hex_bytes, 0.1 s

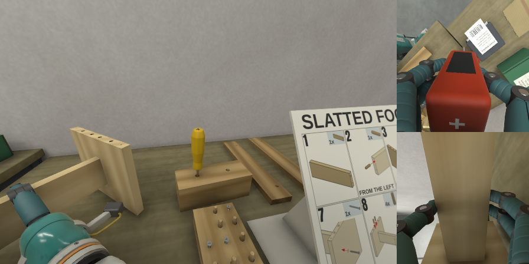R -277 208 168, -87 1 50, 1 100 0, 63, tips 0 -41 145, 12 39 146, -12 39 147. L -527 -66 -33, -1 100 -2, -84 1 54, 35, tips 0 24 143, 12 -27 146, -12 -28 146. Base. Head 0 22. Camera 1067, 0 38 93, 100 0 0

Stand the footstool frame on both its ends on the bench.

7FC81C7FE7E98007F99EC800800800800800800800800800800800800800800800D79800800800800800800800800800800800800800800
